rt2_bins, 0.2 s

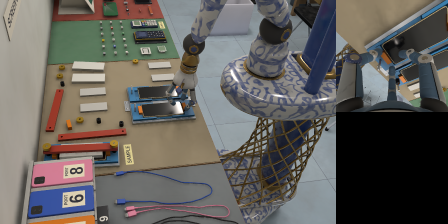R 391 46 48, 9 0 -100, 50 -86 5, 46, tips 0 -34 146, 22 13 145, -29 17 147. Base. Camera 687 1029 892, -19 -73 -66, -98 19 7

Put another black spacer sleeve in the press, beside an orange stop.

0 150 133 138 127 129 141 199 128 133 128 128 128 128 132 126 128 128 128 128
